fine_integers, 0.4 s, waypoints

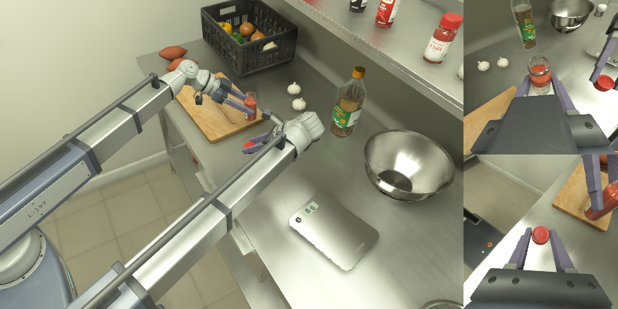R 721 249 141, -36 62 -70, 86 50 0, 38. L 795 379 173, 72 -41 -56, -50 -87 0, 42. Camera 348 -361 907, 30 59 -75, 88 -47 -2
72098,24938,14056,-11972,-20819,-5067,3800,79523,37874,17258,24931,-6663,13193,4215

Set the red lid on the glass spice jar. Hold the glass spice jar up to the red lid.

72075,24998,15129,-12039,-20945,-4997,2855,79552,37828,18317,25044,-6693,13031,3622
